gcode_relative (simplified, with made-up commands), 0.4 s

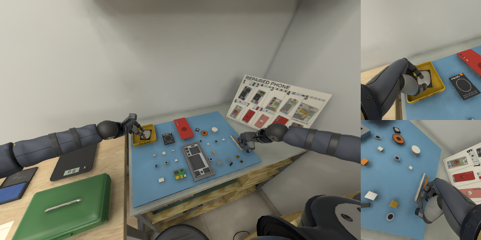R 412 -447 898, -17 1 -99, 98 -5 -17, 3, tips 18 33 106, 18 60 108, 6 43 74, -10 40 66, -21 39 59. L 608 76 958, 3 -47 -88, -100 -7 0, 6, tips 15 -32 125, 16 -62 126, 7 -44 74, -10 -40 66, -21 -39 59. Base. Camera 131 -21 1459, 71 -18 -68, -24 -97 0

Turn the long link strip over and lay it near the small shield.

T1 G91 G1 X-0.7 Y-0.9 Z-4.4 A0.0 B0.0 C0.0 S3.1
T2 G91 G1 X0.0 Y0.0 Z0.0 A0.0 B0.0 C0.0 S5.3
